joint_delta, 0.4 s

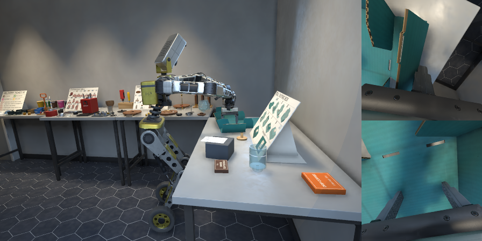R joints 86 17 -103 76 89 -76 -30, 495 -61 15, 0 0 -100, -100 1 0, 87. L joints 95 35 -112 81 103 -67 42, 511 173 41, 0 -12 -99, 1 99 -12, 0. Torso joints 348. Base. Camera 221 -1571 418, -5 97 -23, 100 4 -6

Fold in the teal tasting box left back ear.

R487495495488498510494501 L487540548503587536434500 T499 B500500500
